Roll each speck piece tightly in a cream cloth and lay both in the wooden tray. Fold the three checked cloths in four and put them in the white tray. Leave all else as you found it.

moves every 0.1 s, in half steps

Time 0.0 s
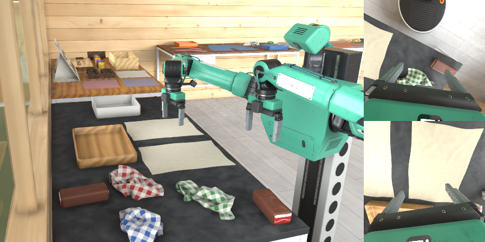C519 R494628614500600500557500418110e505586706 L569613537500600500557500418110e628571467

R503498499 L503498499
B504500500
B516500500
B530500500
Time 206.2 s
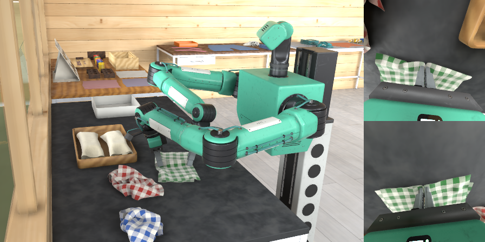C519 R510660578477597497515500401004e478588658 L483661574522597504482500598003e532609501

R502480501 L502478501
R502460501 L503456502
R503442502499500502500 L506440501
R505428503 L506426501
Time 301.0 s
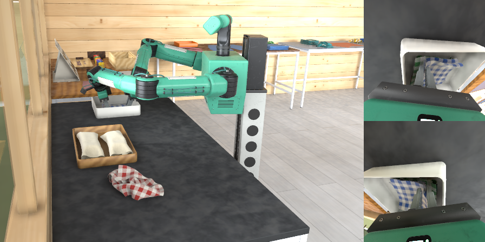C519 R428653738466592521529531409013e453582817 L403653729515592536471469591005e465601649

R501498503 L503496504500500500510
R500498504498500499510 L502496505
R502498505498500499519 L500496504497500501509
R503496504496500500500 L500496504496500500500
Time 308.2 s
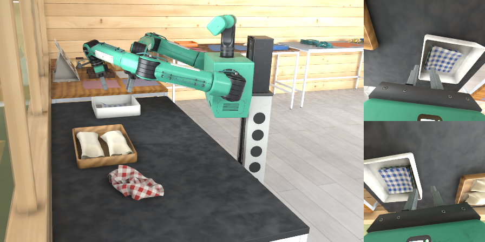C519 R433623715474596498533507406035e458572805 L403623717524597509470499595029e467581655

B492556514
B491561515
B491565515
B491568516
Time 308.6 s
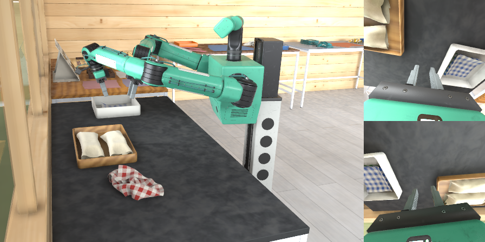C519 R441622681474596496538507408035e461572776 L411623682523597510466499594029e476581627

B490571517
B489573518
B489575518
B489575519
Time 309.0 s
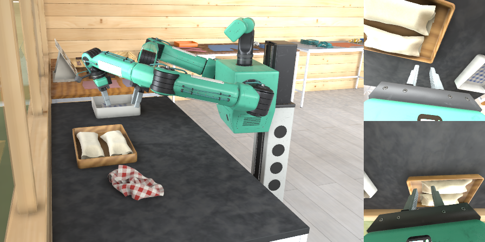C519 R451622645474596495542507410035e466572740 L421623644523597511461499592029e489581592

B490575519
B490575518
B490574517
B489572517
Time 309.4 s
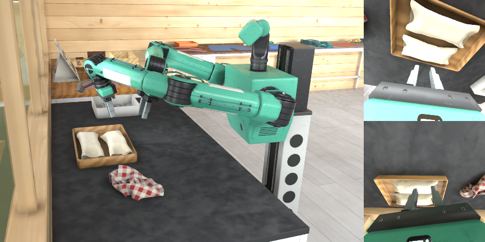C519 R463623608474596494547507412035e474572704 L433623606522597512456499590029e504581557

B490569517
B491566516
B492562515
B492557514
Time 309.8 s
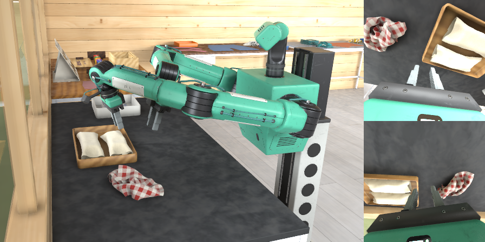C519 R476622575474596493551507414035e482572672 L446623572522597514452498588029e519581527

B493552513
B493547512
B494542510
B495535508
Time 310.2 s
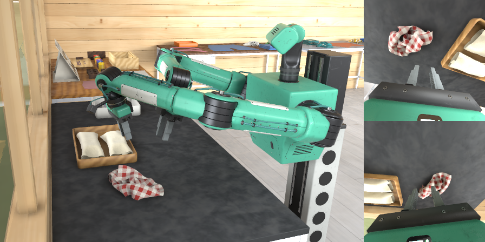C519 R486622552475596492554507416035e489572649 L456623548521597514449498586029e531581506

B496528507
B497522506
B498515504
B499508502
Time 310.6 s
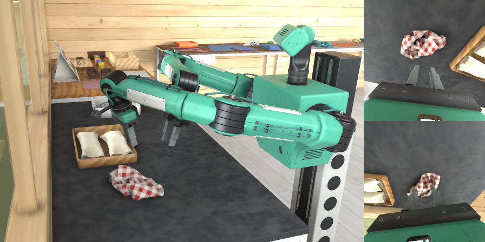C519 R492622541475596492555507417035e492572638 L462623536521597515448498585029e537581495

hold
hold
hold
hold
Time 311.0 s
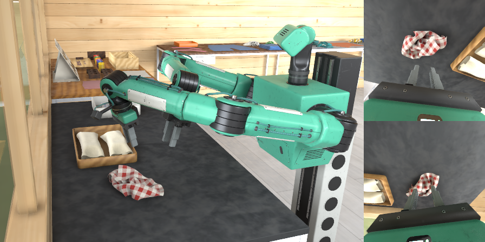C519 R492622541475596491556507417035e492572637 L462623536521597515447499585029e537581495

hold
R503498502498502499500 L503498499500496500500
R505496507497504498500 L502498497500490500500
R509496512493508496500 L501498494499480497500
